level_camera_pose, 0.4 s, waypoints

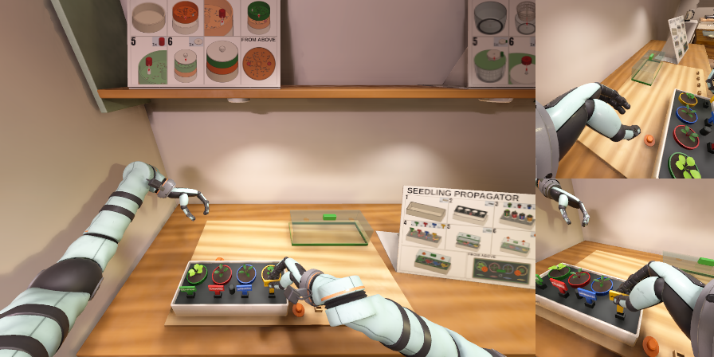R 11 456 260, -65 76 3, 3 -1 100, 0, tips 12 32 104, 17 44 105, 3 45 105. L -223 396 445, 44 76 -48, -64 -10 -76, 32, tips 12 -17 104, 18 -61 105, 4 -62 105. Base. Camera 596, 0 51 86, 100 0 0
R503614315435576503503499600000t500500500i500500500m500500500 L444599361544576452436490424032t500500500i500500500m500500500 B500500500

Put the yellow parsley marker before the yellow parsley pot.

R503617316435575508508496600000t501509497i500493497m500497499 Lm500499500
